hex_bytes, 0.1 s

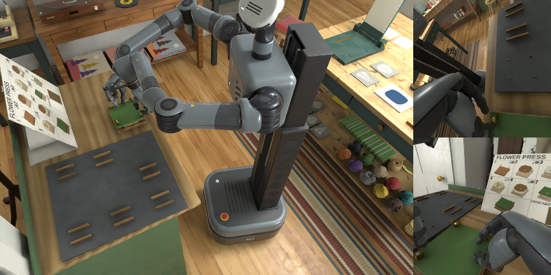R -391 985 985, 28 81 -51, -80 -9 -59, 3, tips 17 32 123, 25 61 125, 6 44 75, -13 40 67. L -270 966 913, -21 96 17, -86 -26 43, 14, tips 16 -14 123, 23 -43 116, 6 -44 75, -13 -40 67. Base. Camera 1046, 0 78 62, 100 0 0

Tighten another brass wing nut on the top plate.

800800800800800800D55800800800800800800800800800800800800800800800800800800DF37FD7F4801800800800800800800800800800800800800
